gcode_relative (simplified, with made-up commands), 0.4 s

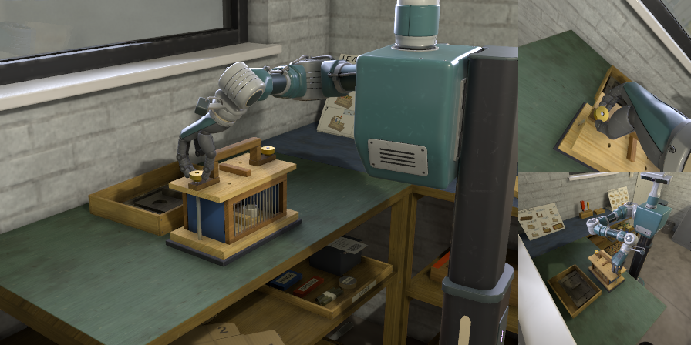R 479 83 1040, 1 2 -100, 100 -4 0, 24, tips 16 28 124, 23 67 125, 6 66 125, -10 43 56, -22 42 51. Base. Camera -316 1100 1486, 50 -80 -33, -85 -53 -1

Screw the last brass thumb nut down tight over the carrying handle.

G91 G1 X0.6 Y1.9 Z1.1 A-0.3 B0.0 C0.0 S22.5
M100 (thumb) -2.3 -17.6 5.1
M100 (index) 1.7 12.5 3.7
M100 (middle) -0.3 7.9 2.9
